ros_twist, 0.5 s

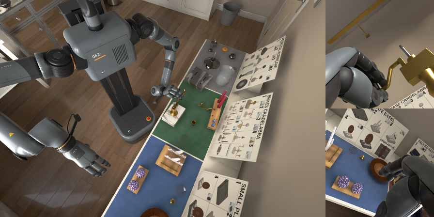R 503 -299 323, 0 0 -100, 97 26 0, 96, tips 17 -13 122, 29 106 123, 6 107 125, -18 107 121. L 403 258 133, 92 38 -2, -2 0 -100, 3, tips 16 -36 123, 24 -56 125, 6 -56 124, -14 -43 57. Base. Camera 756 -137 996, -37 26 -89, 59 81 0

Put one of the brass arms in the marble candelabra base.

right_twist: {linear: {x: 0.000, y: 0.000, z: 0.000}, angular: {x: 0.00, y: 0.00, z: 0.00}}
right_gripper: {position: 0.096}
right_thumb: {thumb_x: 0.000, thumb_y: 0.000, thumb_z: 0.000}
right_index: {index_x: 0.000, index_y: 0.000, index_z: 0.000}
right_middle: {middle_x: 0.000, middle_y: 0.000, middle_z: 0.000}
right_ring: {ring_x: 0.000, ring_y: 0.000, ring_z: 0.000}
left_twist: {linear: {x: 0.001, y: 0.000, z: -0.013}, angular: {x: 0.02, y: 0.00, z: 0.00}}
left_gripper: {position: 0.000}
left_thumb: {thumb_x: 0.003, thumb_y: -0.001, thumb_z: -0.002}
left_index: {index_x: 0.000, index_y: 0.000, index_z: 0.000}
left_middle: {middle_x: 0.000, middle_y: 0.000, middle_z: 0.000}
left_ring: {ring_x: 0.000, ring_y: 0.000, ring_z: 0.000}
cmd_vel: {linear: {x: 0.000, y: 0.000}, angular: {z: 0.000}}
